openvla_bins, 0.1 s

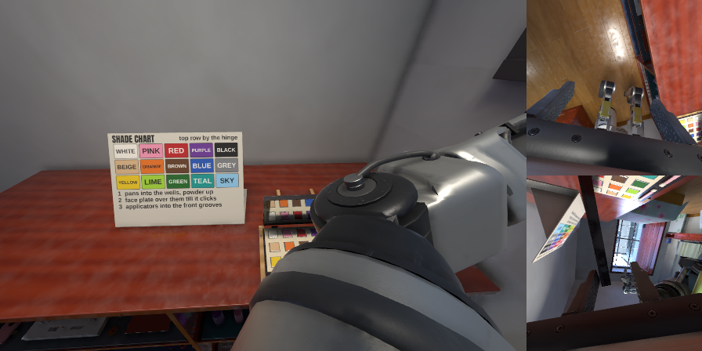R 237 64 431, -97 24 -9, 25 81 -53, 46. L -421 89 43, 0 83 56, 50 -49 72, 110. Base. Head -60 34. Camera 468, 0 -82 -57

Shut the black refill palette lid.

127 135 125 142 118 124 107 128 128 128 128 128 128 255 128 128 128 128 128
